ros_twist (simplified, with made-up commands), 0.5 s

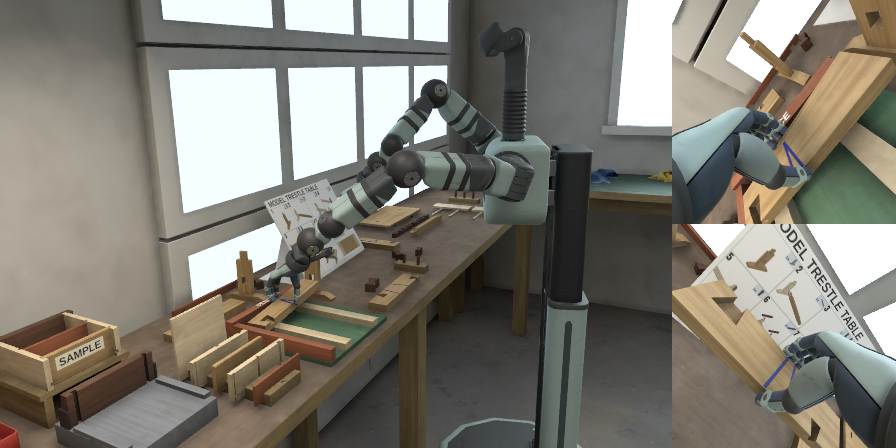R 553 -78 194, 0 1 -100, 95 -31 0, 49, tips 13 9 105, 18 70 106, 4 70 105, -10 71 102. L 646 351 67, 1 0 -100, -94 33 0, 49, tips 13 -10 105, 18 -71 105, 3 -71 105, -10 -67 102. Base. Camera 179 1712 642, 22 -94 -25, -97 -22 -4

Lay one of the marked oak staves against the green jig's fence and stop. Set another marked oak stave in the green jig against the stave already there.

right_twist: {linear: {x: -0.002, y: -0.001, z: 0.000}, angular: {x: 0.00, y: 0.00, z: 0.00}}
right_gripper: {position: 0.035}
right_thumb: {thumb_x: 0.000, thumb_y: 0.000, thumb_z: 0.000}
right_index: {index_x: 0.000, index_y: 0.000, index_z: 0.000}
right_middle: {middle_x: 0.000, middle_y: 0.000, middle_z: 0.000}
right_ring: {ring_x: 0.000, ring_y: 0.000, ring_z: 0.000}
left_twist: {linear: {x: 0.007, y: 0.013, z: -0.020}, angular: {x: -0.01, y: 0.00, z: 0.00}}
left_gripper: {position: 0.049}
left_thumb: {thumb_x: -0.003, thumb_y: 0.066, thumb_z: 0.016}
left_index: {index_x: 0.001, index_y: -0.041, index_z: 0.006}
left_middle: {middle_x: 0.000, middle_y: -0.022, middle_z: 0.004}
left_ring: {ring_x: 0.000, ring_y: -0.006, ring_z: 0.000}
cmd_vel: {linear: {x: 0.000, y: 0.000}, angular: {z: 0.000}}
